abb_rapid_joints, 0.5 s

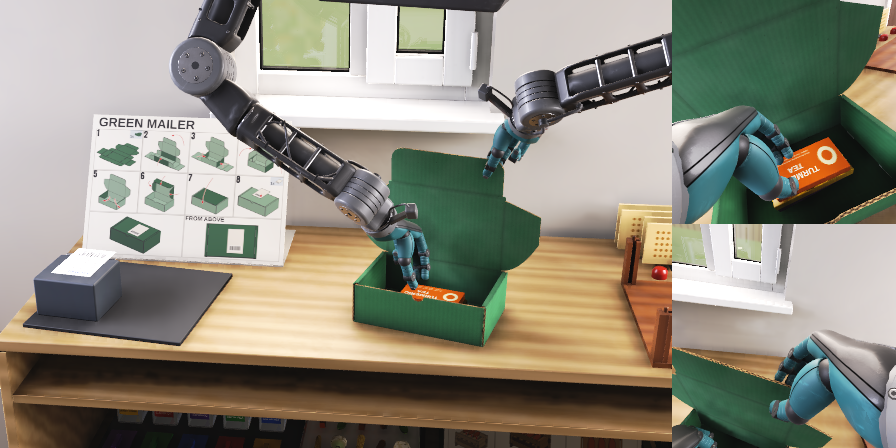R joints -45 66 -66 137 103 57 -53, 51 -132 282, 9 42 -90, 100 -7 7, 24, tips 15 27 124, 24 65 125, 6 66 125, -10 40 66. L joints -26 24 -81 88 -71 -57 119, -19 -21 80, -1 -28 -96, -100 7 -1, 25, tips 15 -26 125, 24 -65 126, 6 -65 125, -10 -40 66. Torso joints 695. Base. Camera -1631 -410 867, 88 30 -38, 32 -95 1
T_ROB_R: MoveAbsJ [-44.7,66.0,-65.7,137.0,103.2,57.2,-52.9], vmax, fine, tool0;
T_ROB_R: g_MoveTo 24.0;
T_ROB_R: Set_thumb [14.9,26.6,124.3];
T_ROB_R: Set_index [23.9,65.4,125.4];
T_ROB_R: Set_middle [6.3,66.0,125.1];
T_ROB_R: Set_ring [-10.3,39.9,65.6];
T_ROB_L: MoveAbsJ [-25.7,23.9,-81.2,87.8,-71.4,-56.6,119.4], vmax, fine, tool0;
T_ROB_L: g_MoveTo 24.7;
T_ROB_L: Set_thumb [15.0,-25.6,124.5];
T_ROB_L: Set_index [23.5,-65.3,125.7];
T_ROB_L: Set_middle [6.3,-65.4,125.5];
T_ROB_L: Set_ring [-9.7,-40.4,65.8];
Set_torso [694.8];
Set_base [0.0,0.0,0.0];

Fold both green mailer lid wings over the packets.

T_ROB_R: MoveAbsJ [-44.7,65.8,-65.7,137.2,103.7,57.0,-53.5], vmax, fine, tool0;
T_ROB_R: g_MoveTo 8.7;
T_ROB_R: Set_thumb [15.0,34.0,124.4];
T_ROB_R: Set_index [24.0,55.5,125.5];
T_ROB_R: Set_middle [6.3,56.8,125.2];
T_ROB_R: Set_ring [-9.8,39.5,66.1];
T_ROB_L: MoveAbsJ [-25.1,22.9,-81.1,85.0,-72.0,-55.8,121.3], vmax, fine, tool0;
T_ROB_L: g_MoveTo 3.1;
T_ROB_L: Set_thumb [15.5,-37.6,122.5];
T_ROB_L: Set_index [23.0,-58.6,124.2];
T_ROB_L: Set_middle [6.3,-59.0,123.9];
T_ROB_L: Set_ring [-9.7,-39.9,65.0];
Set_base [0.0,-0.2,0.0];
